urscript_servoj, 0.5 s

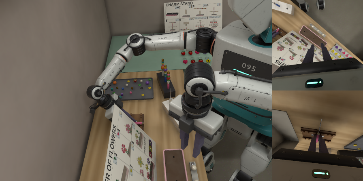R joints 87 55 -111 63 -54 91 -132, 422 -368 24, -39 41 -82, -72 -70 0, 11. L joints 112 4 -89 57 107 -104 55, 520 20 298, 0 0 -100, 0 100 0, 30. Torso joints 335. Base. Camera 859 210 864, -48 -58 -66, -71 70 -9
servoj([1.5234, 0.9624, -1.9354, 1.1024, -0.9400, 1.5934, -2.3113]) # right
rq_move(233) # right
servoj([1.9572, 0.0760, -1.5480, 0.9902, 1.8698, -1.8235, 0.9580]) # left
rq_move(195) # left
set_torso([0.335])
set_base([0.000, 0.000, 0.0000])

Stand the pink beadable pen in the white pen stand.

servoj([1.6301, 1.0420, -1.9238, 1.2772, -0.9892, 1.6068, -2.1524]) # right
rq_move(255) # right
servoj([1.9573, 0.0765, -1.5479, 0.9912, 1.8699, -1.8233, 0.9585]) # left
set_base([0.000, 0.000, 0.0003])
